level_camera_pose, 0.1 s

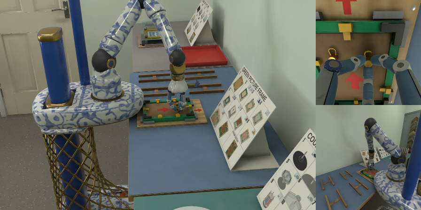R 63 850 1651, 0 100 0, -45 0 -89, 12, tips 0 -14 146, 12 7 146, -12 6 146. Base. Camera 901, -2 45 89, 100 4 0
R516712663500600500455500411012t500500500i500500500m500500500 B500500500

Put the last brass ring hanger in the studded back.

R516713663500600500455500411000t500506497i495496497m507496496
